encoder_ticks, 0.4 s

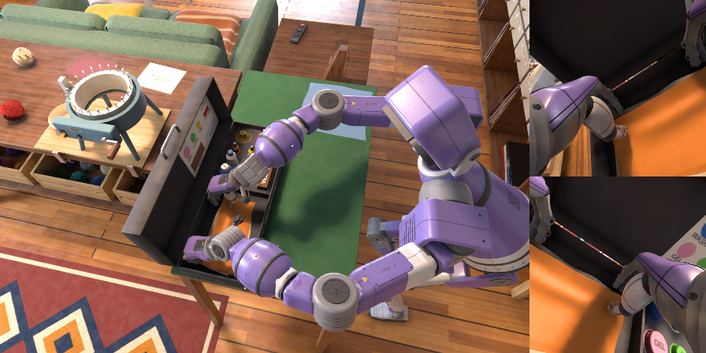R joints 126 3 -96 60 -121 66 -110, 696 59 36, 1 4 -100, 100 -6 1, 29, tips 15 25 125, 21 69 125, 4 69 125, -12 70 122. L joints -47 138 71 73 81 -45 36, 708 238 35, 0 -5 -100, -100 6 -1, 29, tips 15 -25 124, 21 -69 125, 4 -69 125, -13 -69 122. Torso joints 270. Base. Camera 415 606 1096, 13 -53 -84, -98 -18 -4
3480,2082,954,2727,670,2803,795,29,15,25,125,21,69,125,4,69,125,-12,70,122,1518,3618,2859,2877,2967,1538,2453,29,15,-25,124,21,-69,125,4,-69,125,-13,-69,122,270,0,0,2048

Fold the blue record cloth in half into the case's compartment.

3506,2080,969,2718,693,2821,772,29,15,25,125,21,69,125,4,69,125,-12,70,122,1547,3622,2866,2869,2994,1508,2431,29,15,-25,124,21,-69,125,4,-69,125,-13,-69,122,270,0,0,2048
